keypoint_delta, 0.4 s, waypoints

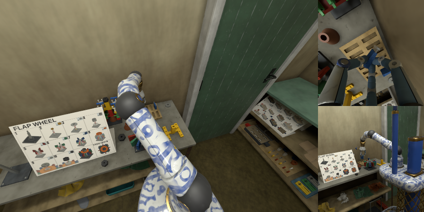R -148 628 634, -7 99 15, 65 -7 75, 7, tips 0 -15 145, 7 7 143, -6 7 143. Base. Camera 747, 0 72 70, 100 0 0

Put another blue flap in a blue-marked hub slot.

R520463446528500467489504467t500515493i489490492m510491493 B500500500
